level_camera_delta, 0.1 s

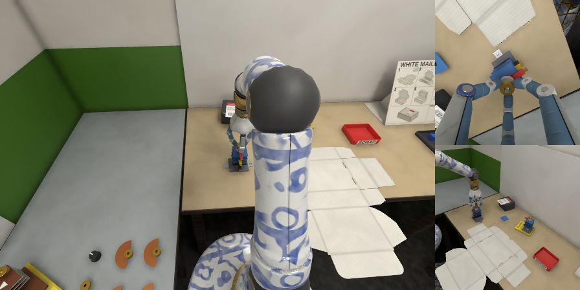R 86 563 525, 0 100 0, -87 0 -49, 24, tips 0 -21 146, 18 10 147, -16 11 146. Base. Head -15 47. Camera 691, 0 73 68, 100 0 0

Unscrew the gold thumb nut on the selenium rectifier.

R501500499500556500507t500496500i503502500m496501500
